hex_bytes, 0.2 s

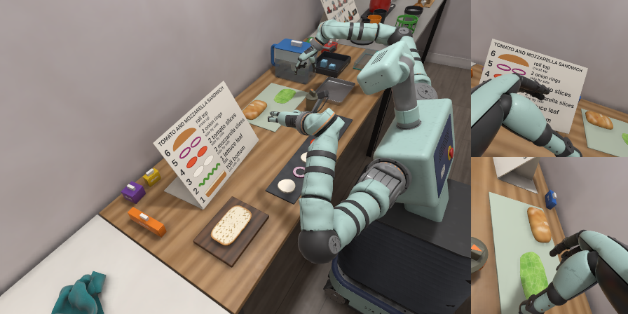R 260 728 1306, 1 100 0, -99 1 -11, 51, tips 13 -5 104, 13 81 104, 5 37 63. L 112 578 781, 13 49 86, 99 -6 -12, 81, tips 13 10 103, 18 -89 104, 3 -89 105. Base. Camera 887, -6 69 72, 100 9 0

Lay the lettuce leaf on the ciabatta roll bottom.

79B87895A80280684594580286278E80C7AD7B6800800800800800800800800800000800800800800800800800800800800800800
